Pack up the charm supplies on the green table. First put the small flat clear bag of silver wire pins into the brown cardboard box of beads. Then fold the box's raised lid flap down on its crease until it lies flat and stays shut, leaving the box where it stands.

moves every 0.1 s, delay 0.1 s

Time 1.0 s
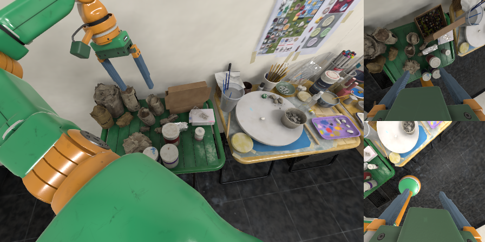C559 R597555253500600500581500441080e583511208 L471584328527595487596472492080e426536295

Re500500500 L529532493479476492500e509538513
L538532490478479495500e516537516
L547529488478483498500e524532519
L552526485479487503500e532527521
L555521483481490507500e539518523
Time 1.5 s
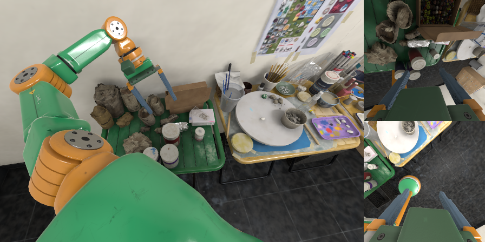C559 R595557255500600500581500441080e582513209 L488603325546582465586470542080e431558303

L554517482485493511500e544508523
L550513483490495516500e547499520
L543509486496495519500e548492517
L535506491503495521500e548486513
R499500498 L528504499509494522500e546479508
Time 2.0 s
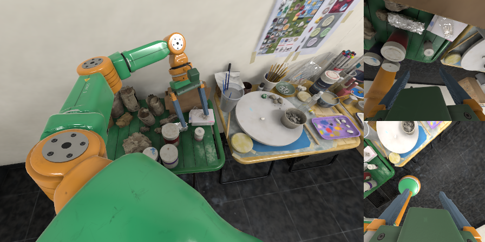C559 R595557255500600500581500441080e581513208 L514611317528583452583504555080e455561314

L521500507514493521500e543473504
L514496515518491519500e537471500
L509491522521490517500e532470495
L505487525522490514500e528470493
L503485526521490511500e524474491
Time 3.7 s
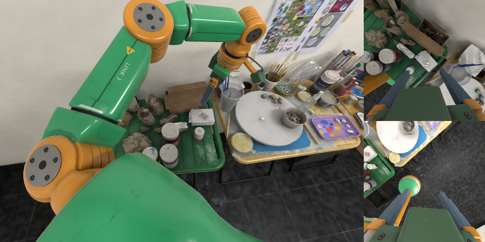C559 R597555253500600500581500441080e583511207 L526599335485598510557500582080e488533310

hold
hold
R499502499 L499502499
R499507499e500507502 L499507499e501508500
R498514500e500515502 L499515500e501516500
R498521500e501520501 L499521500e501522500
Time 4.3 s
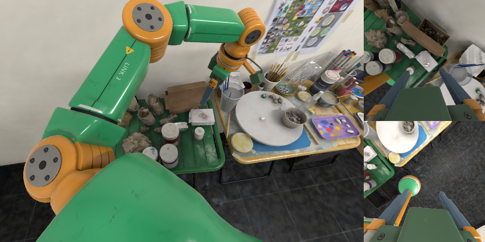C559 R597557253500600500581500441080e583514207 L526601334486598510557500582080e488535310

R499525499e502522500 L499525499e501523500
R499524499e501522500 L499524499e501523500
R499521499e500521501 L499521499e501522500
R499519499e500520502 L498519499e501521500
R499520500e500520502 L498520499e501521500
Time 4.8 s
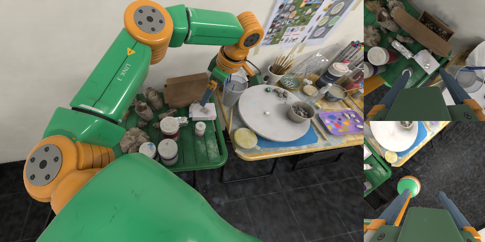C559 R592560254500600500581500441080e579515207 L522604335486598510557500582080e484537311

R498519500e500520502 L499519500e501520500
R498518499e500520502 L499518500e501520499
R499519499e500521502 L499519499e501521500
R499518499e499520502 L499518499e501521500
R499513500e498517504 L499513499e501517499
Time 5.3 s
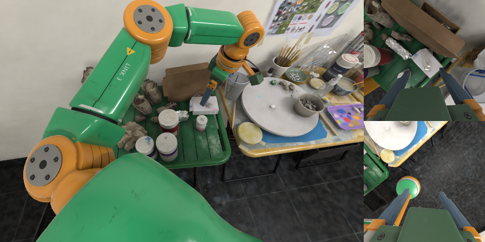C558 R591559255500600500581500441080e578514209 L520603336485598510556500583080e482536312

hold
hold
hold
hold
hold
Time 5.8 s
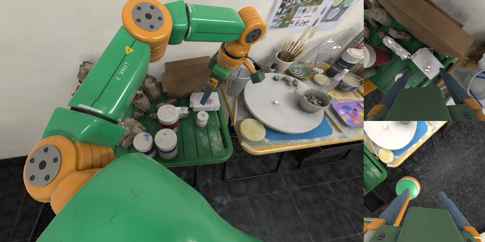C558 R595556258500600500581500441080e582512212 L525600339486598510556500583080e486534314

L497506503499501499496
L496512507498501498500
L495515509497502497500
L495516508497502497496
L496514505
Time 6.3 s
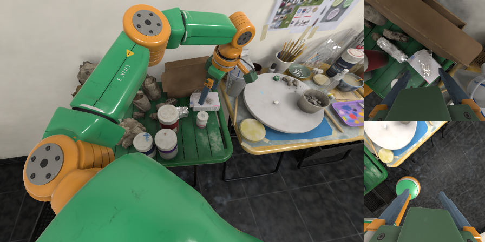C558 R595556258500600500581500441080e581512212 L523605342489599506558501581072e485536316

L497512503500500499496
L499510501
L499509500500500500496
L499505499
L499502499500500499496
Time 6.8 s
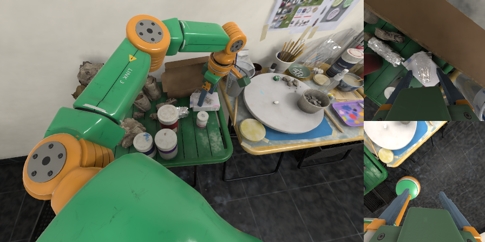C558 R595556258500600500581500441080e582512212 L523611343490599506558501581064e484540316

hold
L499500499500500500496
R499500499
L499500499500500500496
hold
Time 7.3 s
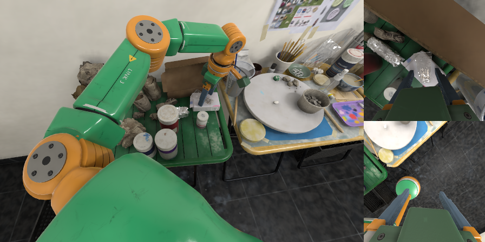C558 R595556258500600500581500441080e582512212 L523611343490599505558501581052e484541317

L499500499500500500496
hold
L499500499500500500496
hold
L499499500501500500496
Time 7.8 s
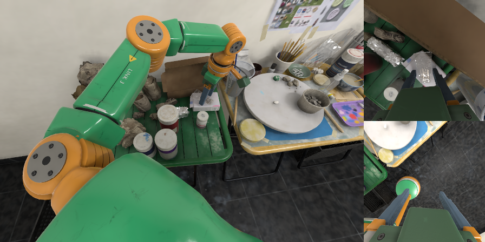C558 R595556258500600500581500441080e582512212 L523611343490599505558501581044e484541317

hold
L499500499500500500496
hold
L499500499500500500496
hold
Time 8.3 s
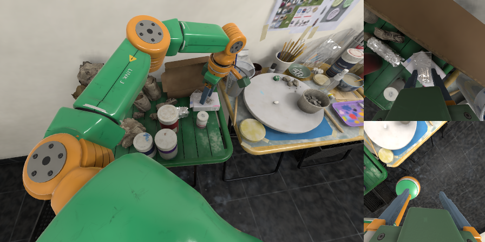C558 R595556258500600500581500441080e582512212 L523611343490599506558501581032e484541316

L499500499500500500496
hold
L499500499500500499496
hold
L499500499500500500497
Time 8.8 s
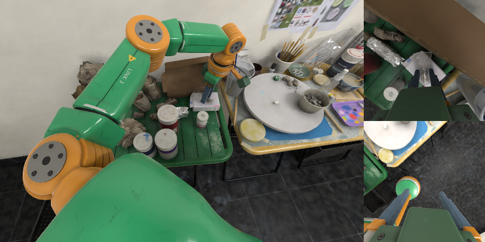C558 R595556258500600500581500441080e582512212 L523611343491599506558501581024e484541317

hold
hold
hold
L498499500500500500496
L498497500
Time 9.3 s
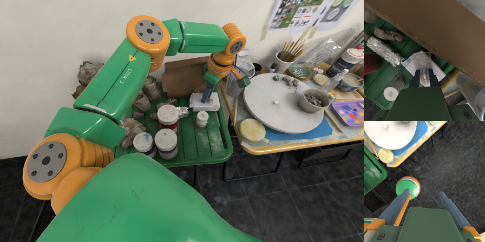C558 R595556258500600500581500441080e582512212 L523611343490599506558501581017e484541317

L499496499500500500496
hold
L499499499500500500497
hold
L499500499500500500497
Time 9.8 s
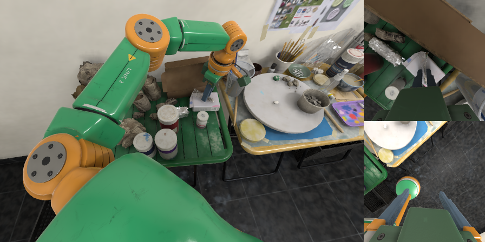C558 R595556258500600500581500441080e582512212 L523610343490599506558501581010e484540316

hold
L499500499500500500497
hold
hold
hold
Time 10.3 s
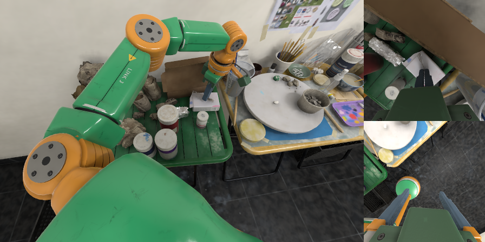C558 R595556258500600500581500441080e582512212 L523610343490599506558501581002e484540316

hold
L499500500500500499506
hold
hold
hold
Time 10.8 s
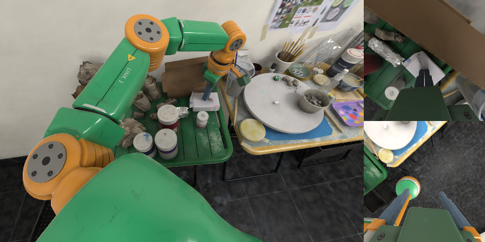C558 R595556258500600500581500441080e582512212 L523610343490599505558501581002e484540317

L499491496501503500500
L499481493501506501500
L498473491501510501500
L496469490501514501500
L493469491501520501500
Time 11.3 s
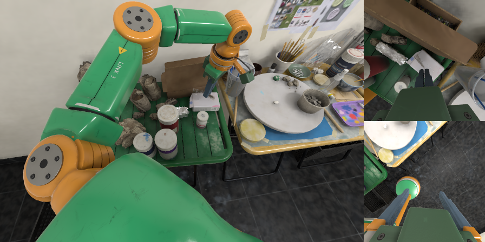C558 R595556258500600500581500441080e582512212 L522601341491599509567500574002e482536316

L492470493502525502500e487481497
L491470494502527502500e486482496
L490469493502527502500e484484496
L490468494502528502500
L490469495502528503500
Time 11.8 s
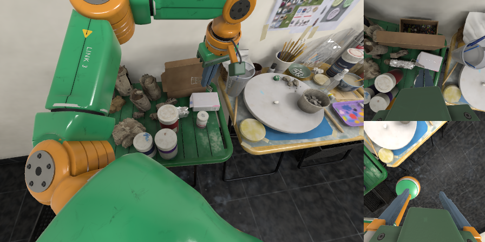C558 R595556258499600500581500441080e582512212 L519584337496598517594498535002e473526315

L489473498502528503500
L488477501502528502500
L486480506503528501500
L484482511503528500500
L483485516503528499500
